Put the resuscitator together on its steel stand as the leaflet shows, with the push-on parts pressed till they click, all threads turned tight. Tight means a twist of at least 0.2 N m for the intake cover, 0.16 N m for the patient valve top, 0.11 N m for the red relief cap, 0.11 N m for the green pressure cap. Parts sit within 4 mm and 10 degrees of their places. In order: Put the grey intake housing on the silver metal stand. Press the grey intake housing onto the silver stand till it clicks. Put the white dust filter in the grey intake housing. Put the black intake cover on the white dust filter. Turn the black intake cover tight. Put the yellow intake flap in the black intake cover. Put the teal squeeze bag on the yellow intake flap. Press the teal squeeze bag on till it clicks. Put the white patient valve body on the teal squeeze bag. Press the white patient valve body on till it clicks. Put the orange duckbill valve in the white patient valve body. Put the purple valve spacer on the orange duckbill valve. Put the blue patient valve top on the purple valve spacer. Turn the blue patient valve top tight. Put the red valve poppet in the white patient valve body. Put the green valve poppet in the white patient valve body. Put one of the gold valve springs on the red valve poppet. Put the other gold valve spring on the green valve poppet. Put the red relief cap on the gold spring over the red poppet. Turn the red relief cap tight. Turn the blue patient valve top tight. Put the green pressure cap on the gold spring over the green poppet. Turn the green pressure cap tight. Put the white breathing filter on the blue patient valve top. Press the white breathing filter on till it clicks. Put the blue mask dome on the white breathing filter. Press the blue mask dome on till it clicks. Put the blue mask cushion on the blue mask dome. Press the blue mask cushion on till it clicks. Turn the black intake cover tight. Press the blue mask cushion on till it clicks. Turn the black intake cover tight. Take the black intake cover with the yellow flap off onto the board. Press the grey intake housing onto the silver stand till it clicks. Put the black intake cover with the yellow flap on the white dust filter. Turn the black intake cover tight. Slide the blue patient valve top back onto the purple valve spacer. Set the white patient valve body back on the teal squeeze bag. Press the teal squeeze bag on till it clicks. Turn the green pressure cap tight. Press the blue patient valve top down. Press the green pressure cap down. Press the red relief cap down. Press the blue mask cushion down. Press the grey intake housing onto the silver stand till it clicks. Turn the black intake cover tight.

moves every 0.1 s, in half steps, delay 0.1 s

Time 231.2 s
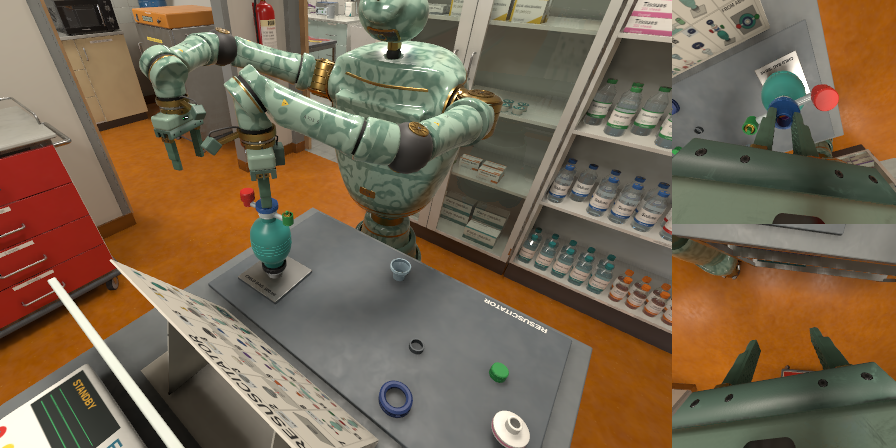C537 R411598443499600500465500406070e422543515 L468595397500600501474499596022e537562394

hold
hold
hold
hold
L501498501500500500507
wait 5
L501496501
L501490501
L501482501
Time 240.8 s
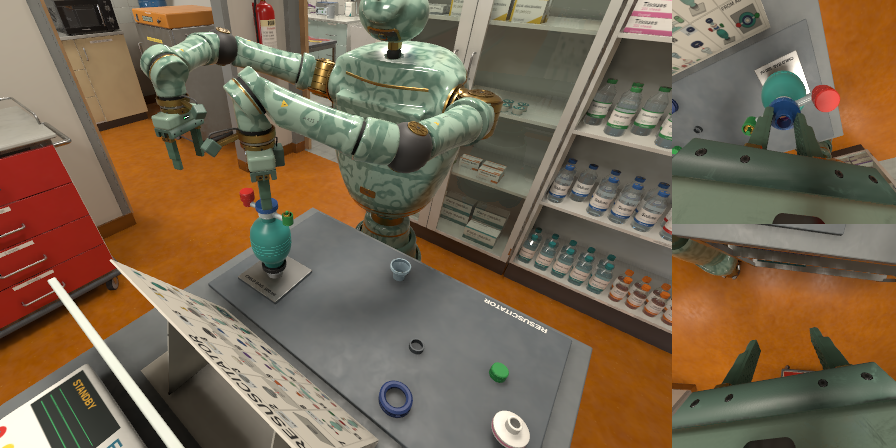C537 R411598443499600500465500406070e422543515 L467595397500600501474499597030e537563394

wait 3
L501510499
L501508499
hold
hold
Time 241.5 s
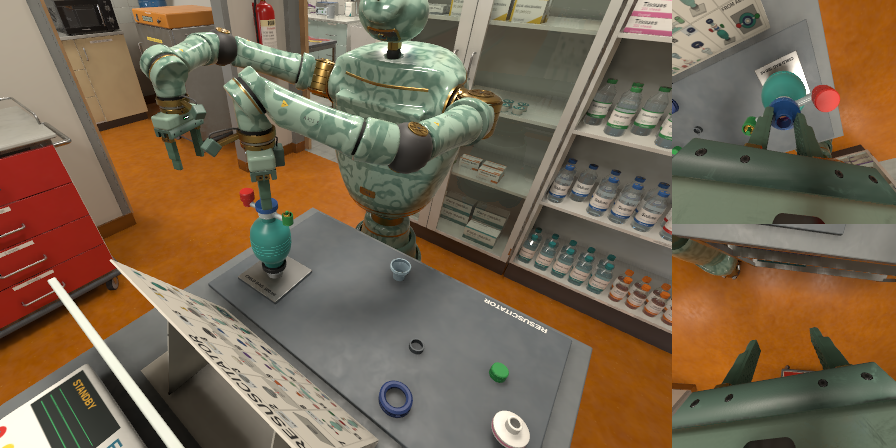C537 R411598443499600500465500406070e422543515 L467595398500600501474499597030e537563394

L501506501
L501504501
hold
hold
L501500501
L501496501
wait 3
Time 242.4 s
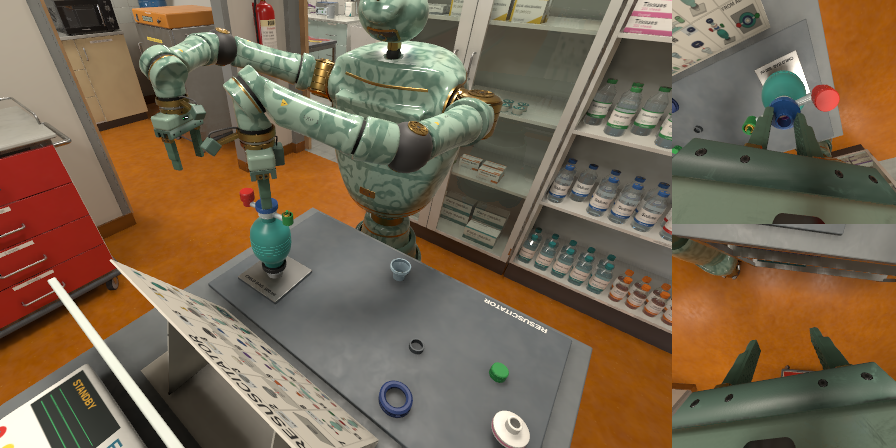C537 R411598443499600500465500406070e422543515 L468595398500600501474499597030e537562394

L501502501
L501506499
hold
hold
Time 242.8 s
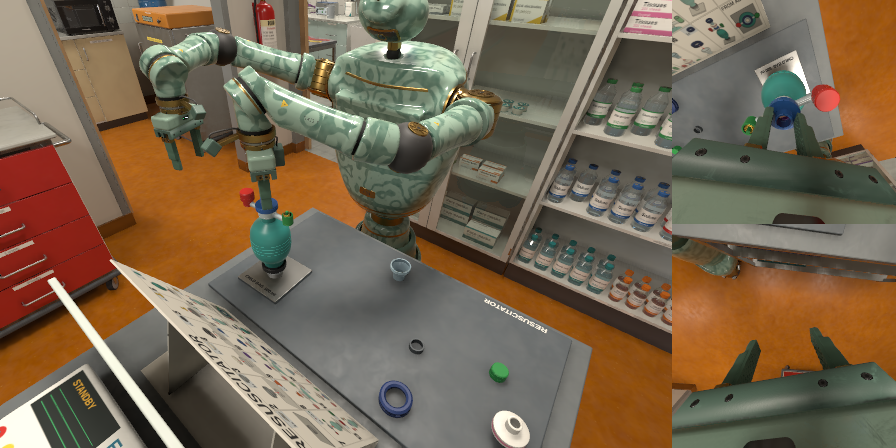C537 R411598443499600500465500406070e422543515 L468595397500600501474499597030e537563394

L501504501500506500500
L501504501500510500500
L500504500500508500500
hold
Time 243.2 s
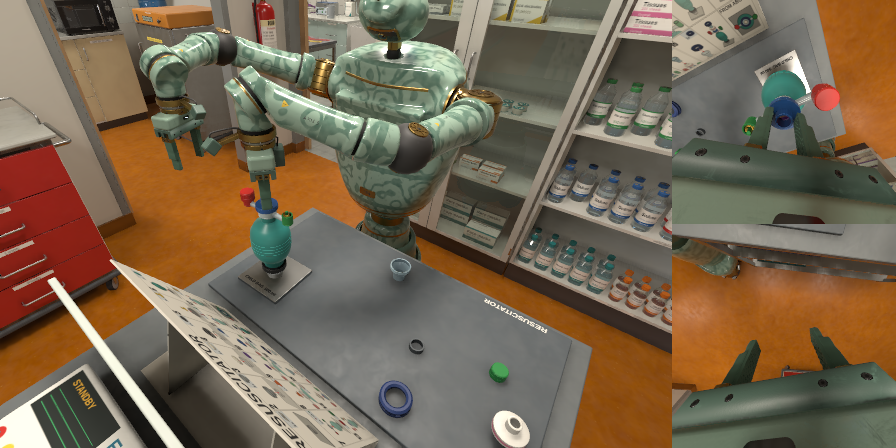C537 R411598443499600500465500406070e422543515 L468595398500600500478500598030e537563394

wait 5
L501500501
L501496501
hold
hold
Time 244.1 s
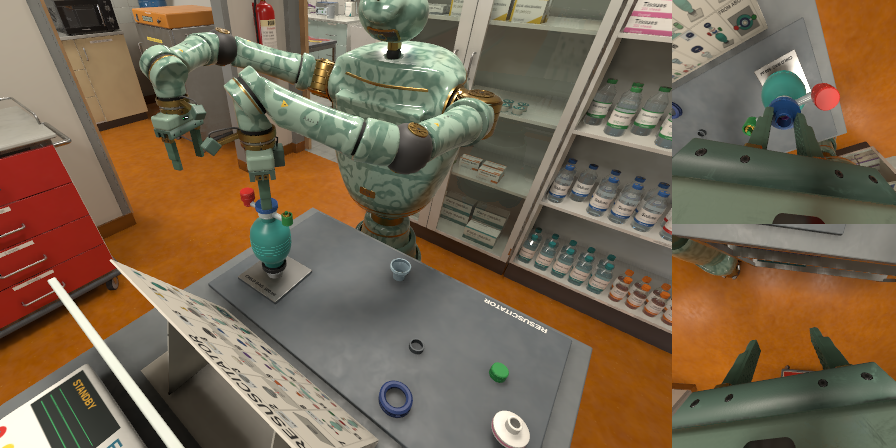C537 R411598443499600500465500406070e422543515 L468595397500600501479499598030e537563394

hold
L500498500501500501497
hold
L501500501500500500497
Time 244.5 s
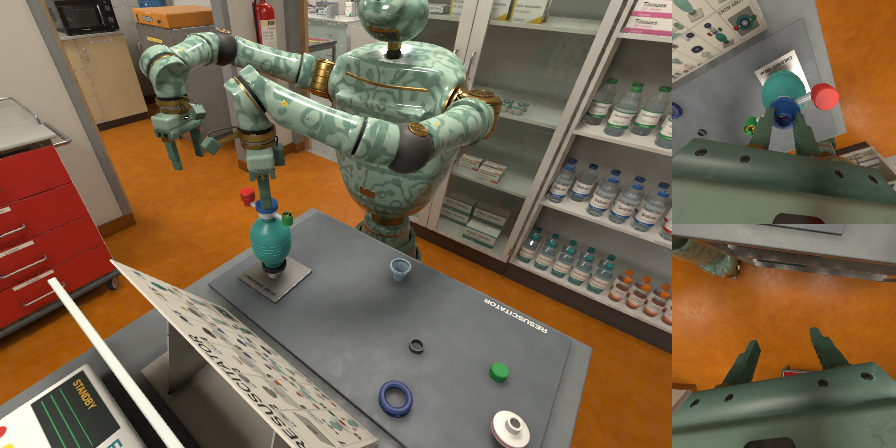C537 R411598443499600500465500406070e422543515 L467595397500600501479499598027e537563394

L501500501
L501498501500500500497
hold
hold
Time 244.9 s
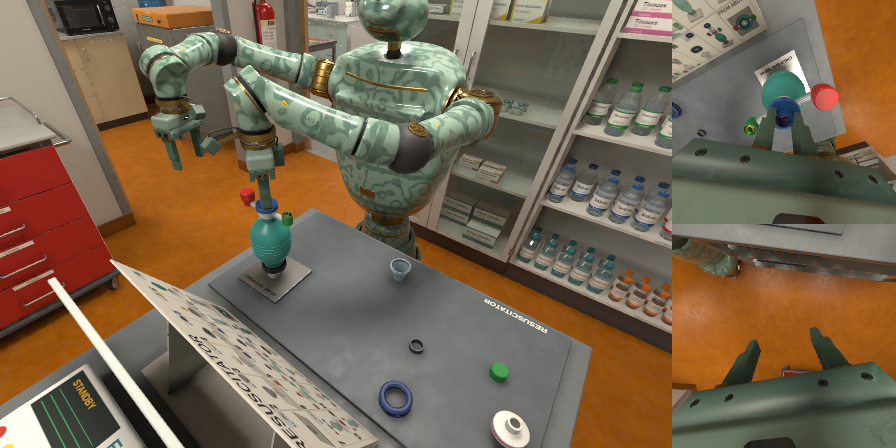C537 R411598443499600500465500406070e422543515 L468595398500600501479499598022e537563394

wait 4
L501494501
hold
hold
L500498500500500500496
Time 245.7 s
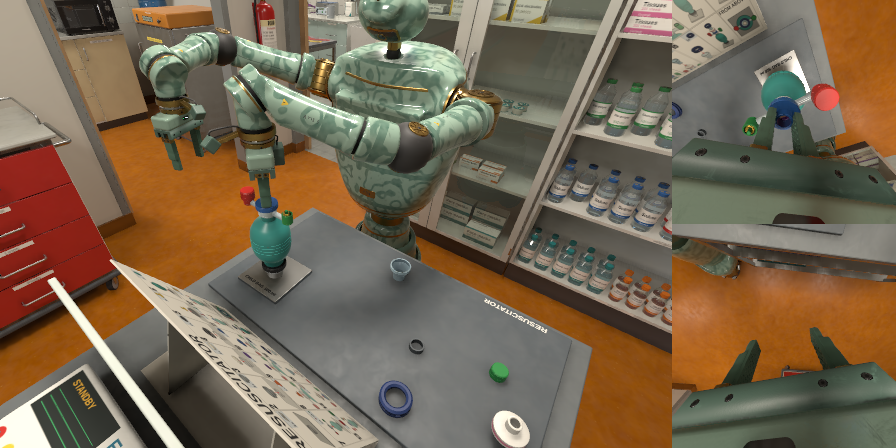C537 R411598443499600500465500406070e422543515 L468595398500600501479499598023e537562394

L500498500500500500509
hold
hold
hold
L501496501500500500508
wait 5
L503490503
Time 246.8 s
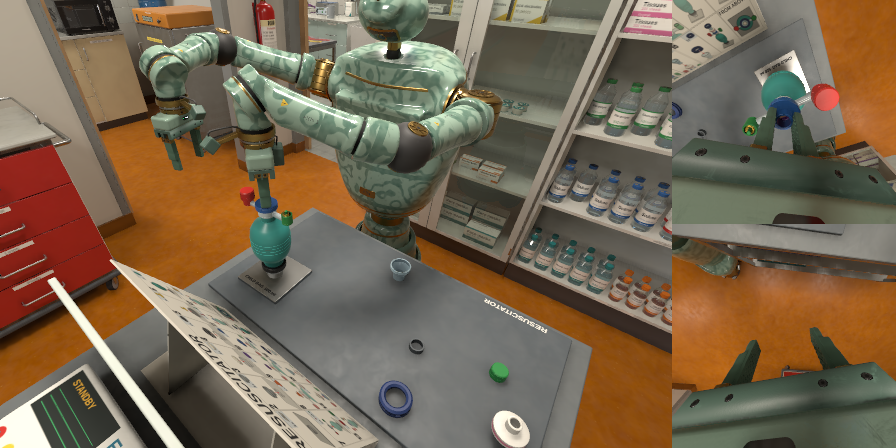C537 R411598443499600500465500406070e422543515 L467595397500600501479499598022e537562394

L503482503
L501474501
L501472501
L501474501
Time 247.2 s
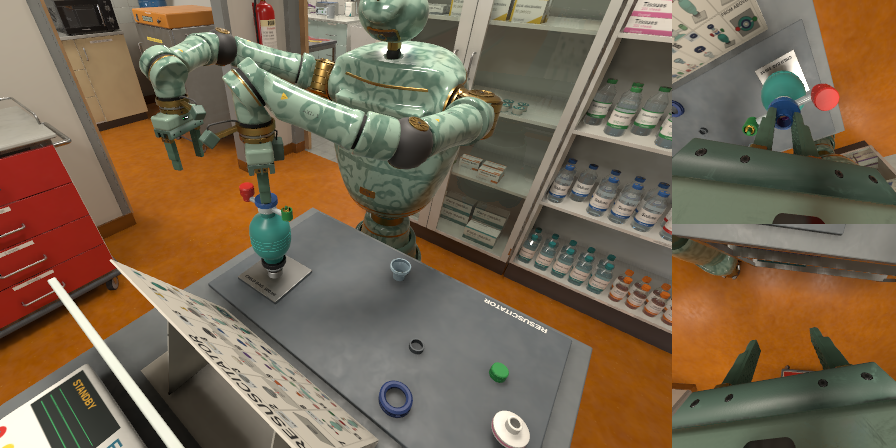C537 R411598443499600500465500406070e422543515 L468591398500600501479499598022e537559395

L501480501
hold
hold
L501502501
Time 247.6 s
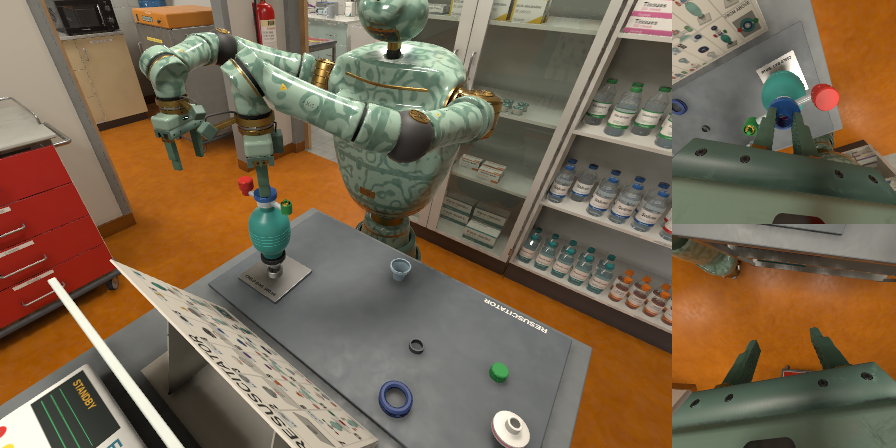C537 R411598443499600500465500406070e422543515 L468588398500600501479499598022e536557395

L501508501
L503510500
L501510501
L501510501
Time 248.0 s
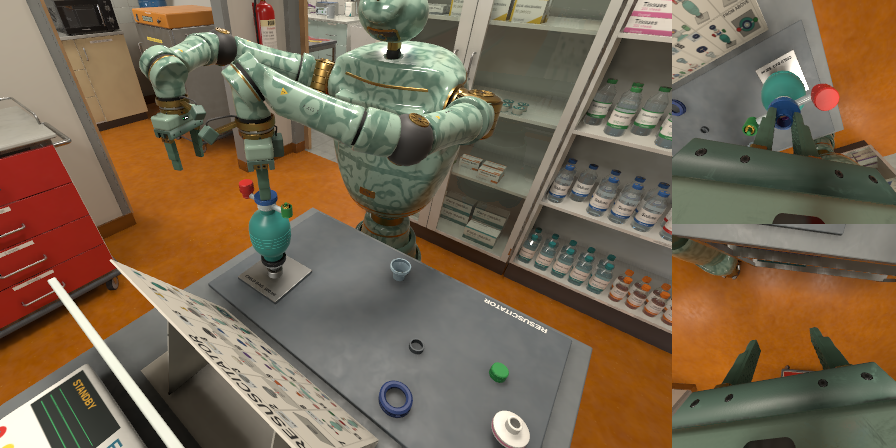C537 R411598443499600500465500406070e422543515 L468591398500600501479499598022e537559395

L501510501
L501512501
L500516500
L500518500
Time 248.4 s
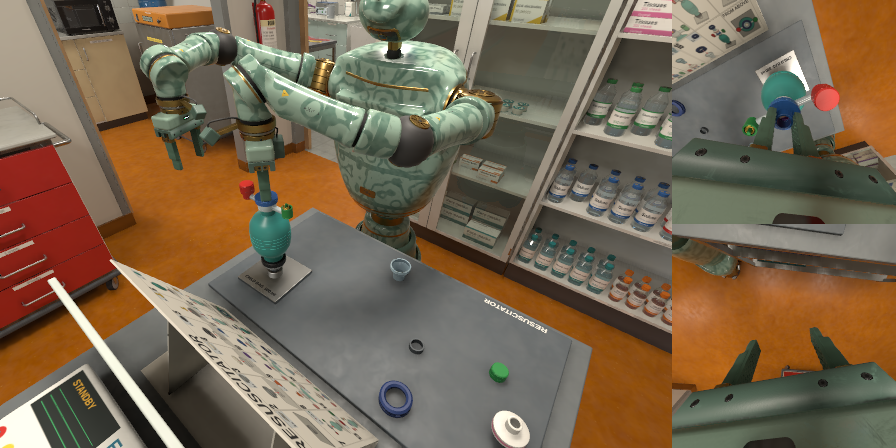C537 R411598443499600500465500406070e422543515 L468591398499600500479500598023e537560395

L500520500
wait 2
L500512500
L501504501
L501500501
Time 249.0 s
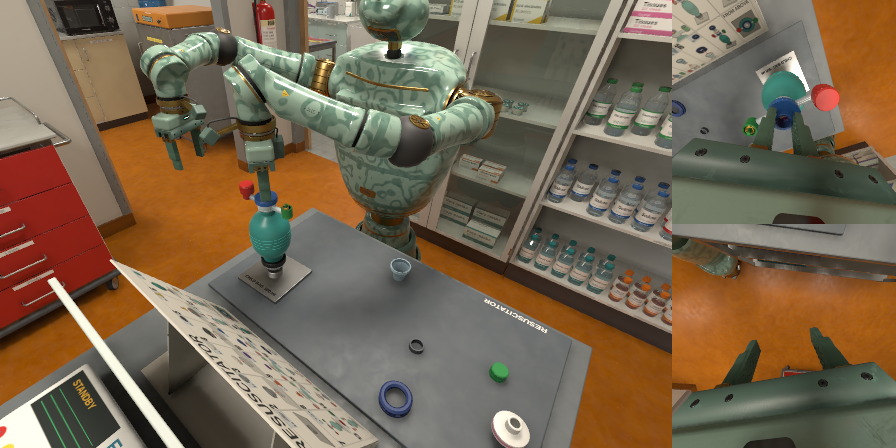C537 R411598443499600500465500406070e422543515 L468591398499600500479499598023e537560395

L501496501
L501494501
hold
hold
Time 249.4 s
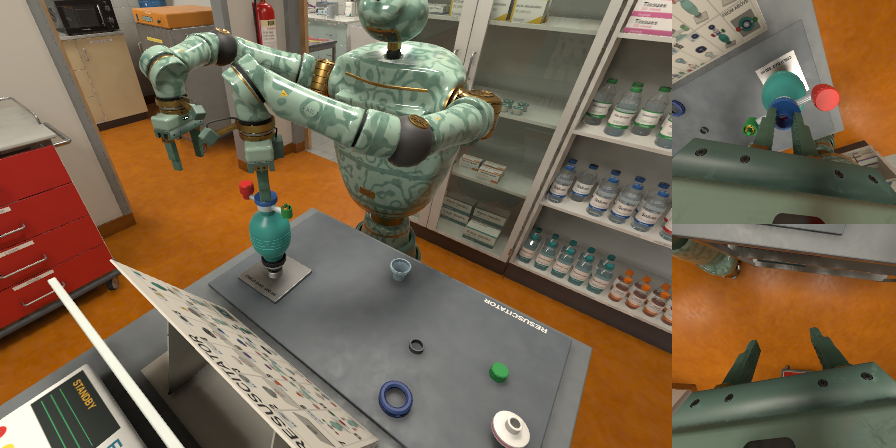C537 R411598443499600500465500406070e422543515 L468591398500600501479499598022e537559395

hold
hold
L501496501497500500500
hold
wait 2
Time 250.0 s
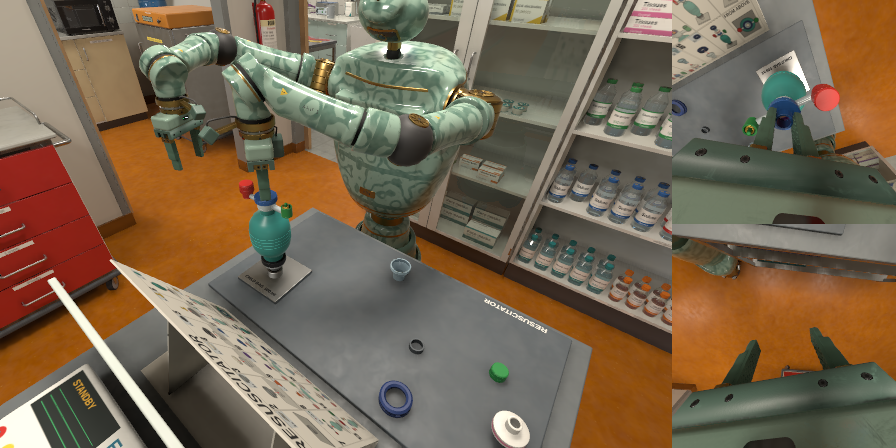C537 R411598443499600500465500406070e422543515 L468591398500600500479500598022e537559395

hold
L500498500
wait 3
L503502500
L503508500
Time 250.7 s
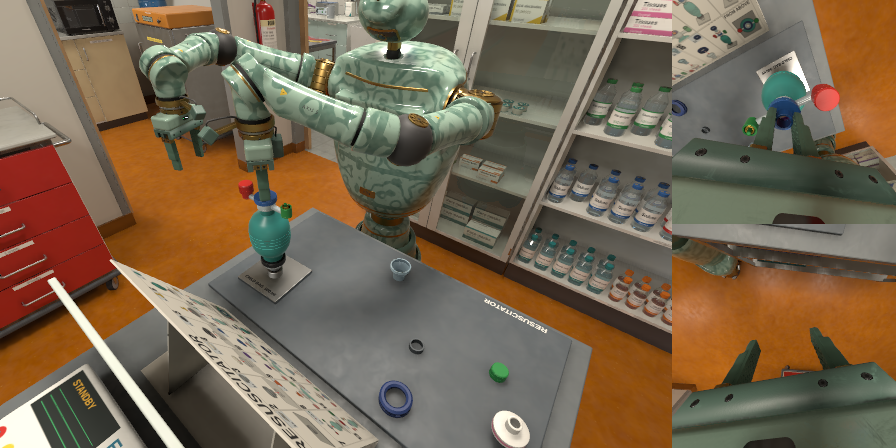C537 R411598443499600500465500406070e422543515 L467591398500600500479500598022e537559395

L501506501
hold
L500504500501500501500
hold
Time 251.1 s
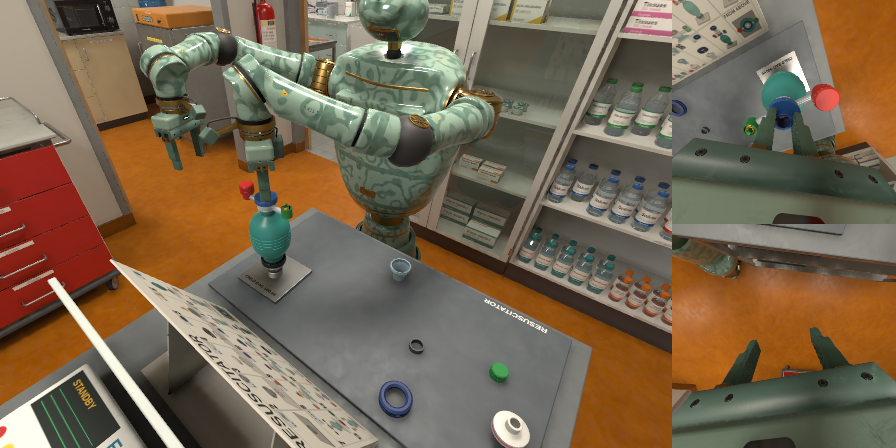C537 R411598443499600500465500406070e422543515 L468591398500600500479500598022e537560395

hold
L501504501500500500500
hold
L501502501
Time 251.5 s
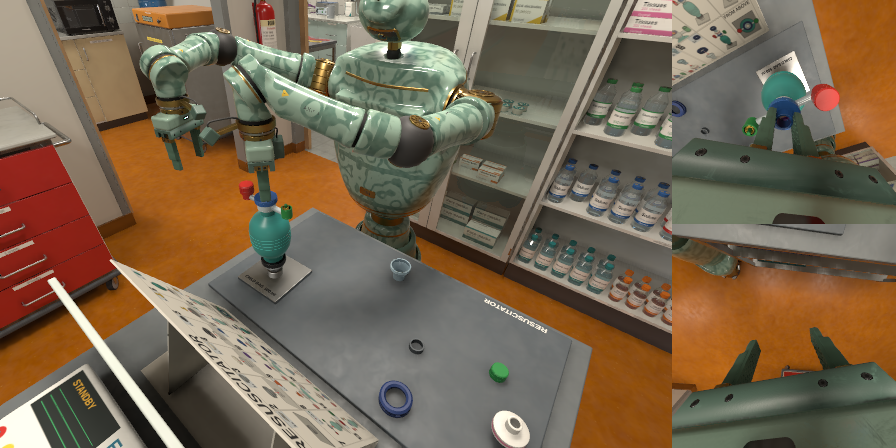C537 R411598443499600500465500406070e422543515 L468591398499600500479500598022e537560395

L501498501
hold
hold
L501500501
L501502501
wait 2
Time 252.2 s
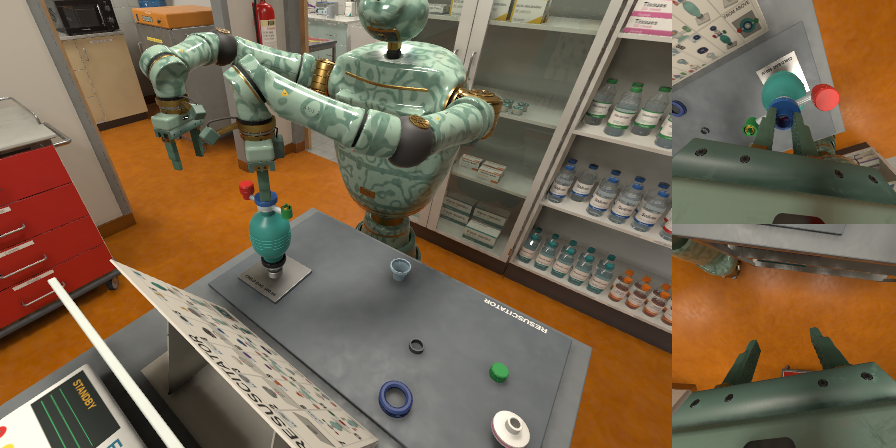C537 R411598443499600500465500406070e422543515 L468591398499600500479500598022e537560394

L501498501
L501496501
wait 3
L500494500
hold
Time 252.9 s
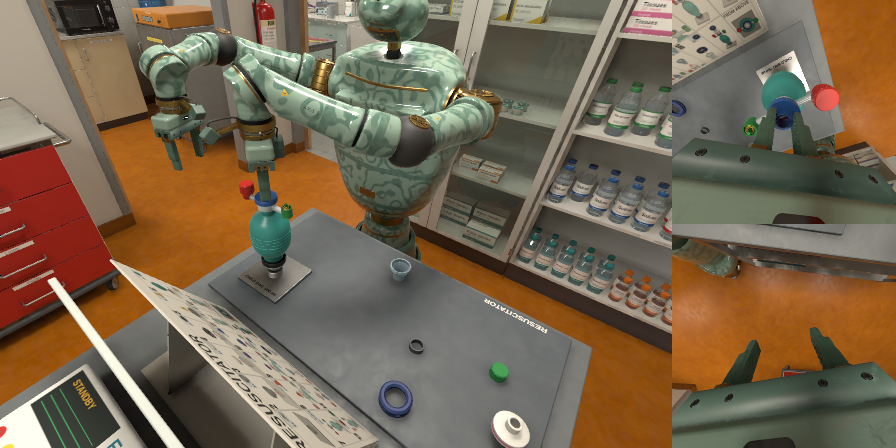C537 R411598443499600500465500406070e422543515 L468591398499600500479500598022e537559395

hold
hold
L501502501
L501506501
hold
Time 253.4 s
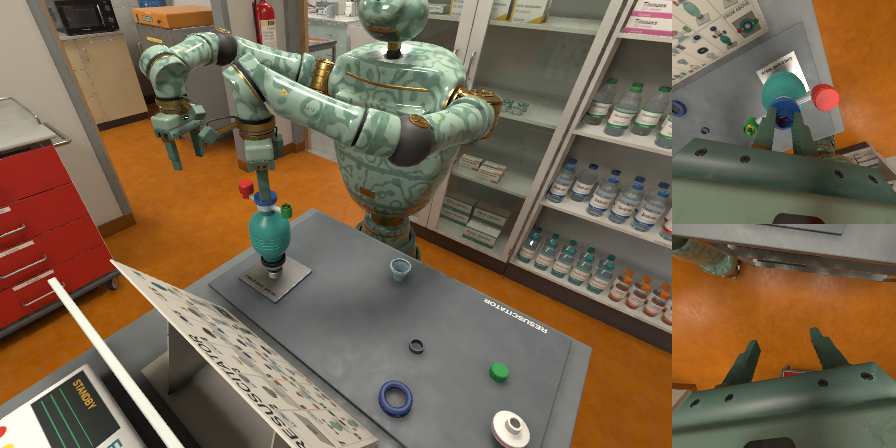C537 R411598443499600500465500406070e422543515 L467591398499600500479500598022e537560395

hold
hold
hold
L501502501
L501508501
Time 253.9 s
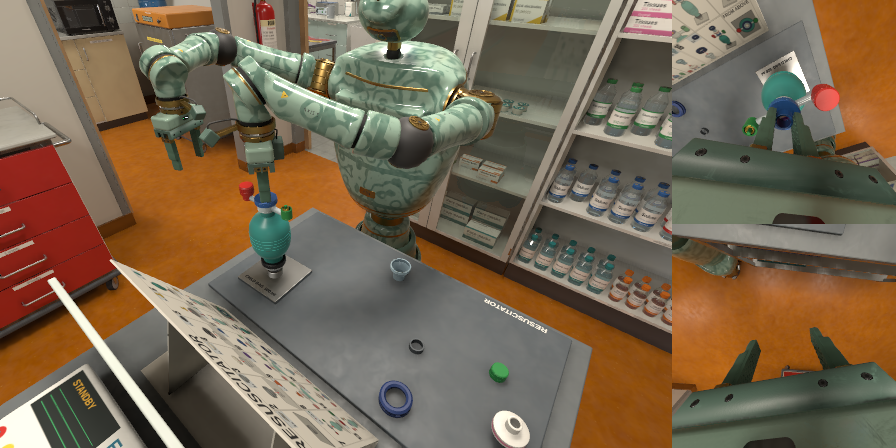C537 R411598443499600500465500406070e422543515 L467592398499600500479500598022e537560394

L501512501
L503512500
hold
L501500501501500501500
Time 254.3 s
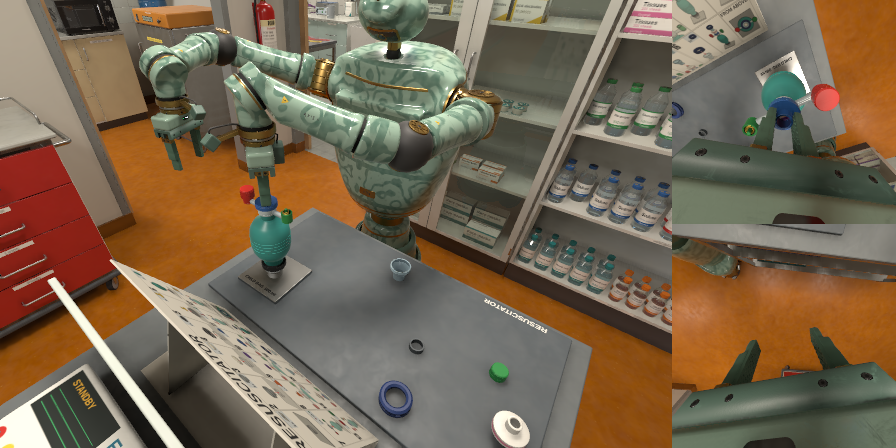C537 R411598443499600500465500406070e422543515 L468595398499600500479500598022e537562394

hold
hold
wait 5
L503498503
L503500503
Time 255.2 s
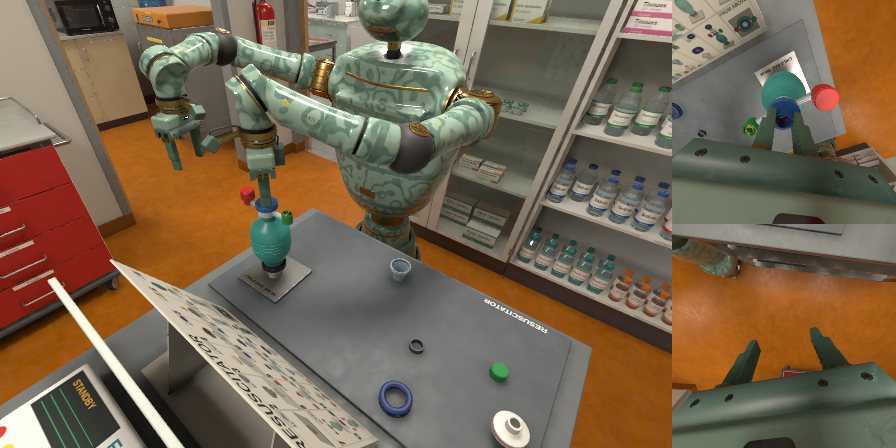C537 R411598443499600500465500406070e422543515 L468595398499600500479499598022e537563394

L501500501
hold
hold
hold
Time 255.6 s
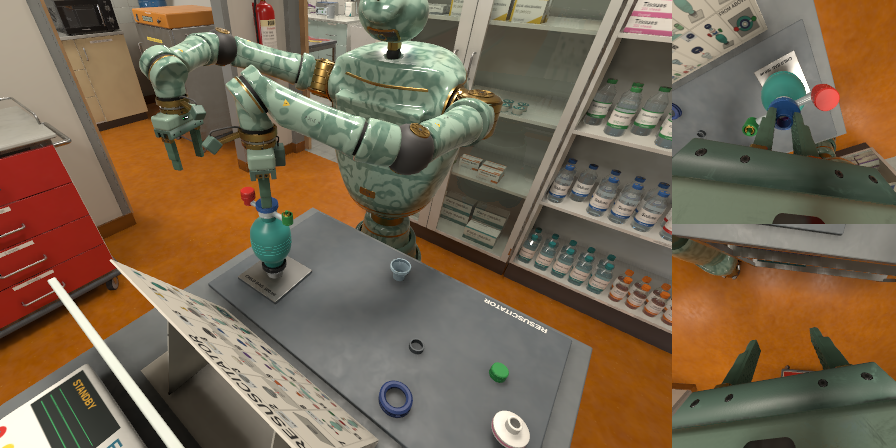C537 R411598443499600500465500406070e422543515 L468595398499600500479499598022e537563394

L501500501500500500510
L501500501500500500508
hold
hold
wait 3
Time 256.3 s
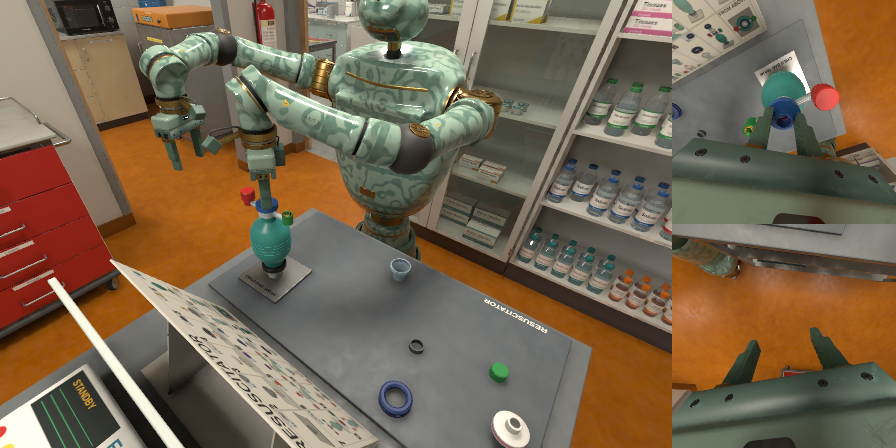C537 R411598443499600500465500406070e422543515 L468595398499600500479499598030e537563394

L500498500
hold
hold
L501498501
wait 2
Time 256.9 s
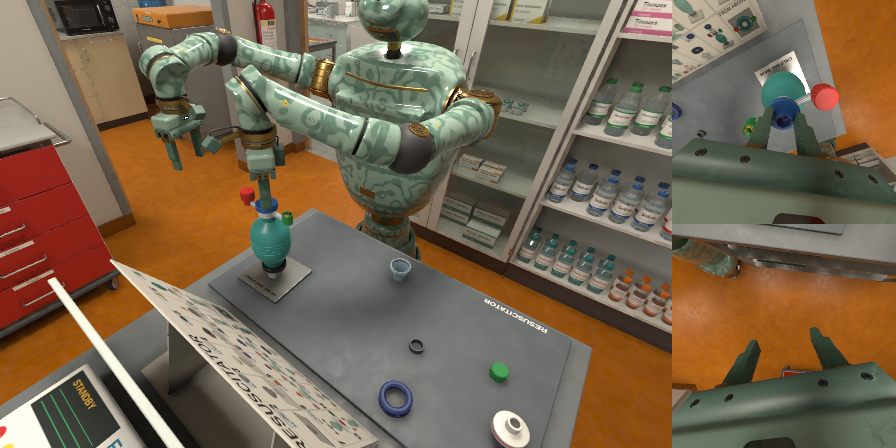C537 R411598443499600500465500406070e422543515 L468595398499600500479499598030e537563394

hold
L501500501
L501502501500500497500
L501506501
L499508501
L500508500
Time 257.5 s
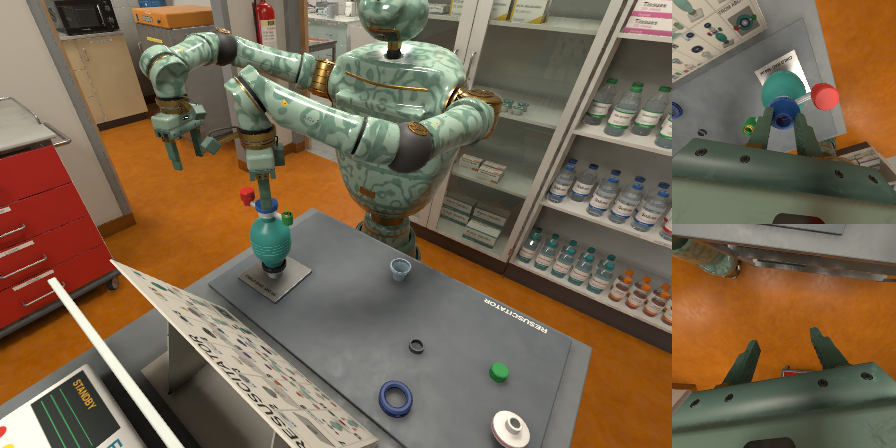C537 R411598443499600500465500406070e422543515 L468595398500600500479500598030e537563394

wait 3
L500510500
L500512500
hold
hold
L503514500
L503516500501500499500
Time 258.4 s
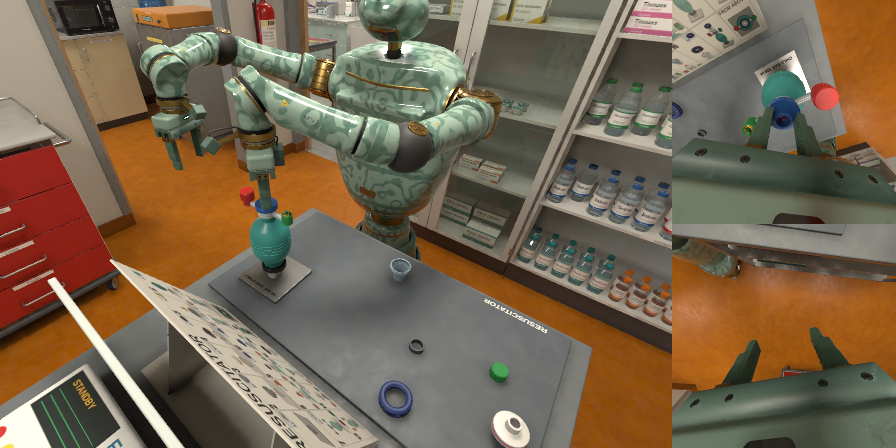C537 R411598443499600500465500406070e422543515 L467595398500600500479500598030e537563394

hold
L500516500
hold
hold
hold
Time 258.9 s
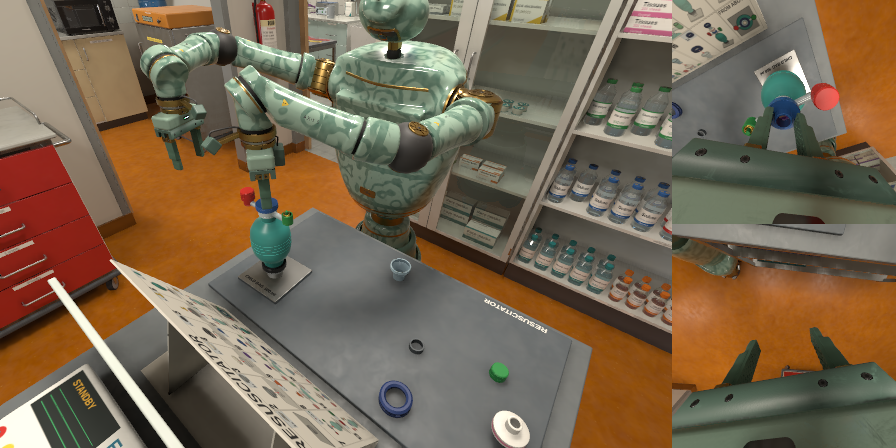C537 R411598443499600500465500406070e422543515 L468595398500600500479500598030e537563394

L500518500
hold
hold
hold
L500518497
hold
hold
L500520500
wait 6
L503522500
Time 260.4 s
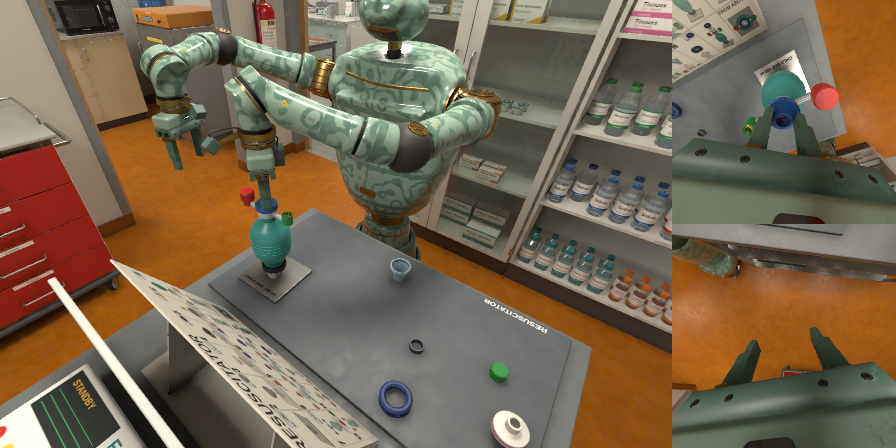C537 R411598443499600500465500406070e422543515 L468595398500600500479500598030e537563394

hold
hold
hold
L499522499
L499524499
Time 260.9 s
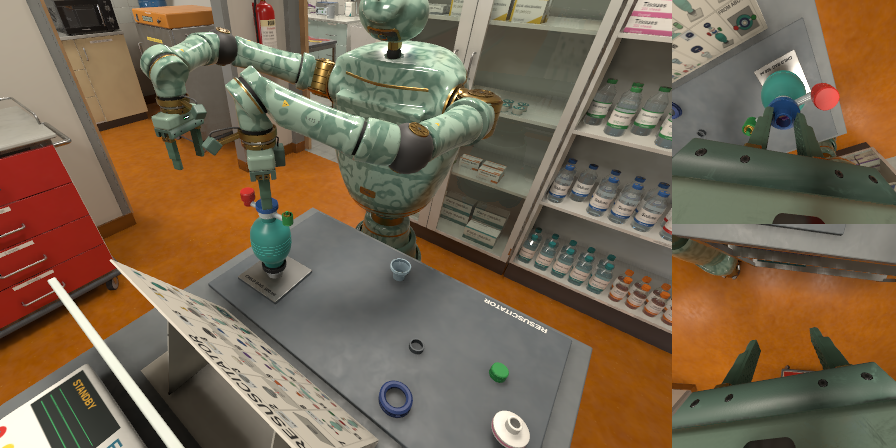C537 R411598443499600500465500406070e422543515 L468596398500600500479500598030e537563394

hold
hold
L501522499
L501520499
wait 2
L501516499
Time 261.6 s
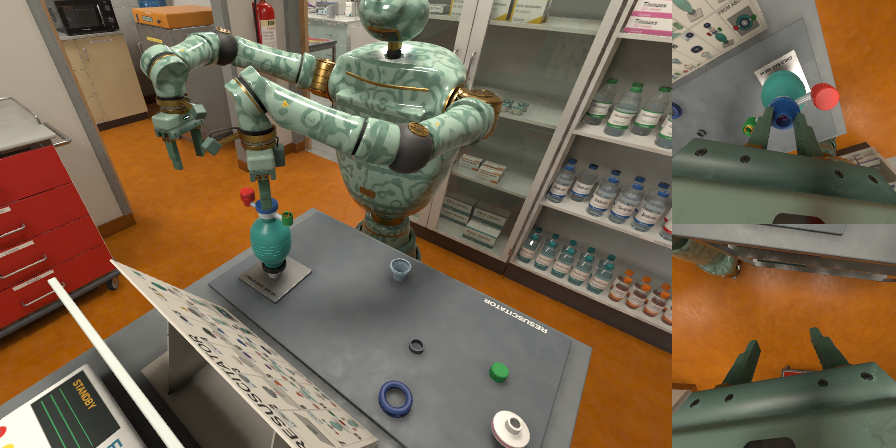C537 R411598443499600500465500406070e422543515 L468596398500600500479500598030e537563394

L501514499
hold
hold
L500512500
L500510500
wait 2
L500506500
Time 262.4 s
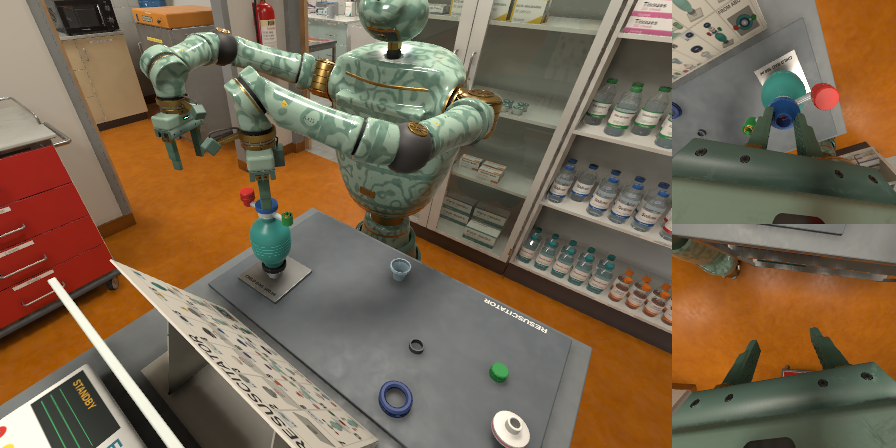C537 R411598443499600500465500406070e422543515 L468595398500600500479500598030e537563394

L500504500
hold
hold
L503500503
L503496503
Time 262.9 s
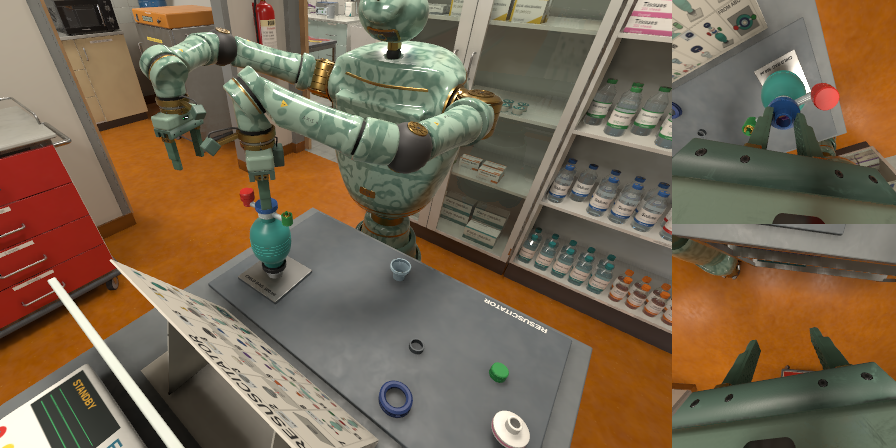C537 R411598443499600500465500406070e422543515 L468595398500600501479499598030e537563394

hold
L501498499499500501500
hold
L501500501
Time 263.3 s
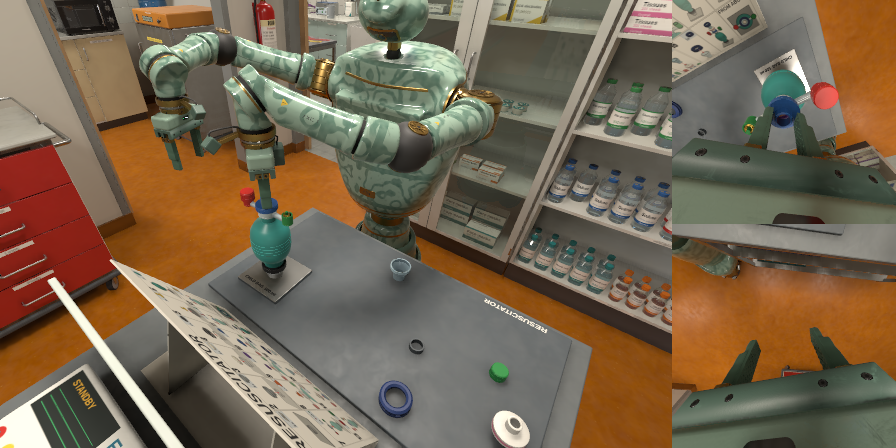C537 R411598443499600500465500406070e422543515 L468595398500600500479500598030e537562394

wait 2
L500498500
hold
L500500500
L500500500
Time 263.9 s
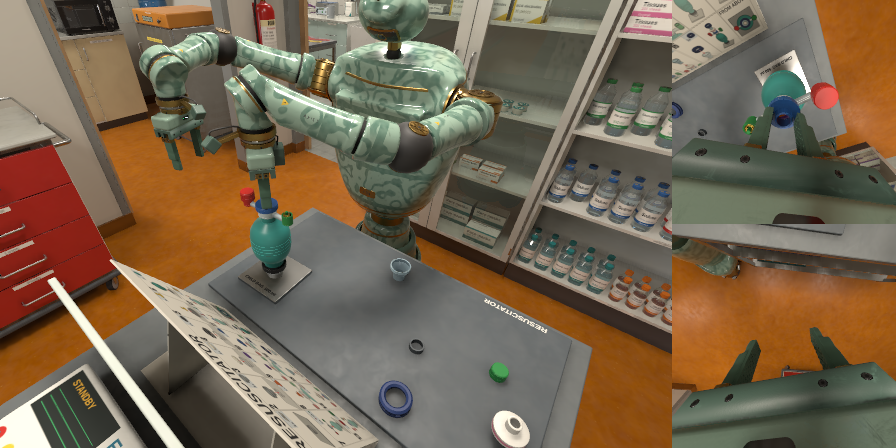C537 R411598443499600500465500406070e422543515 L468595398500600500479500598030e537562394

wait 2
L501500501500500500497
L501500501500500500496
hold
L501498499500500500497
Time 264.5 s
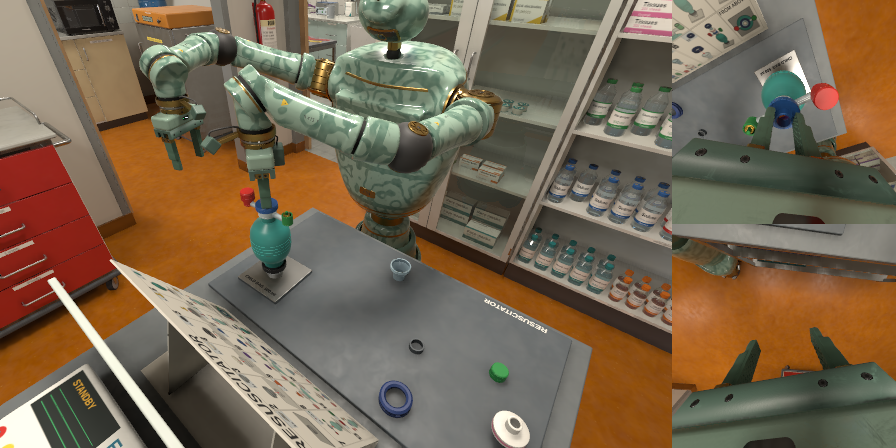C537 R411598443499600500465500406070e422543515 L468595398500600500479500598026e537562394

hold
L501498501500500500497
hold
L501500501
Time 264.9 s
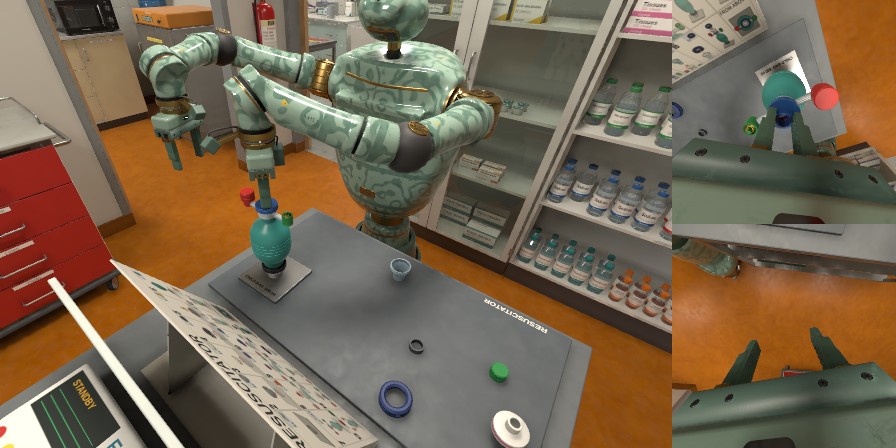C537 R411598443499600500465500406070e422543515 L468595398500600500479500598022e537562394

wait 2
L500500500501500501496
L501500501501502501509
L501500501500506500500
L501500501500510500500
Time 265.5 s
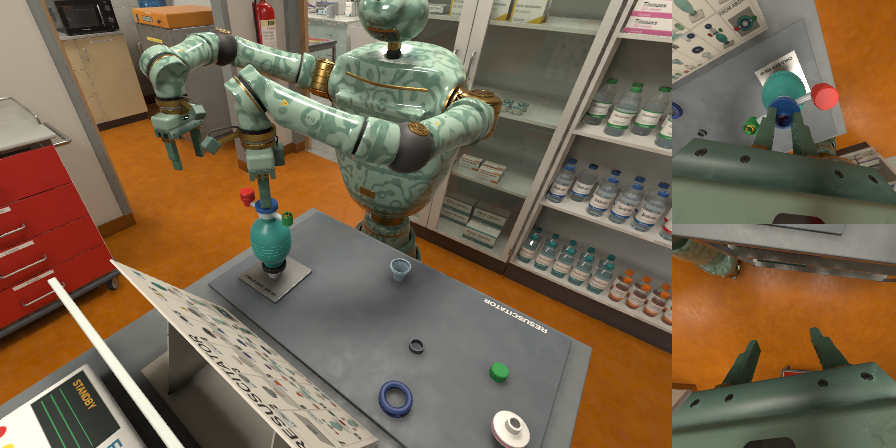C537 R411598443499600500465500406070e422543515 L468595398499600501480499598022e537563394

L500500500500508500500
L500500500500504500509
hold
hold
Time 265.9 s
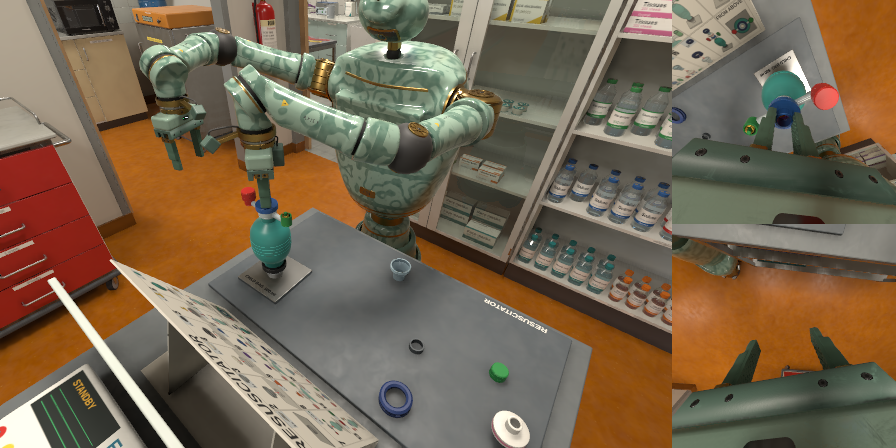C537 R411598443499600500465500406070e422543515 L468595398500600501484499599023e537563394

L501500501
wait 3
L500498500
L501496501
L501496501
